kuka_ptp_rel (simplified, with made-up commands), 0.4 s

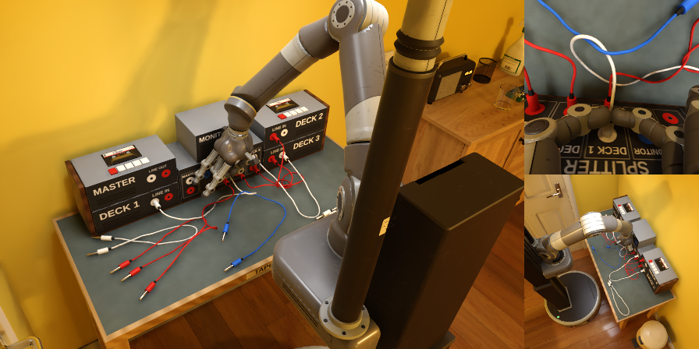R joints 34 45 40 113 -58 34 -65, 599 8 85, 16 7 -98, -8 99 6, 0, tips 0 -13 159, 30 106 172, 0 8 160, -30 101 174. Torso joints 804. Camera -363 570 996, 63 -45 -63, -55 -83 4

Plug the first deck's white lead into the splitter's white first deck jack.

PTP_REL {A1 0.14, A2 -0.58, A3 -0.16, A4 1.08, A5 -0.08, A6 -0.81, A7 0.73}
GRIP(0.2)
